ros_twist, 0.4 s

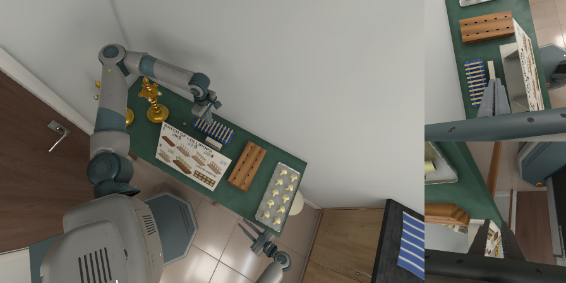R 515 -120 84, -31 76 -57, -92 -38 0, 26. L 488 400 352, 16 -21 -96, -79 -62 0, 2. Base. Camera 284 30 1227, 19 29 -94, 93 -35 9

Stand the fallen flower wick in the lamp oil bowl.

right_twist: {linear: {x: 0.000, y: 0.000, z: 0.000}, angular: {x: 0.00, y: 0.00, z: 0.00}}
right_gripper: {position: 0.026}
left_twist: {linear: {x: -0.099, y: 0.218, z: 0.019}, angular: {x: 0.01, y: 0.01, z: -0.40}}
left_gripper: {position: 0.000}
cmd_vel: {linear: {x: 0.000, y: 0.000}, angular: {z: 0.000}}
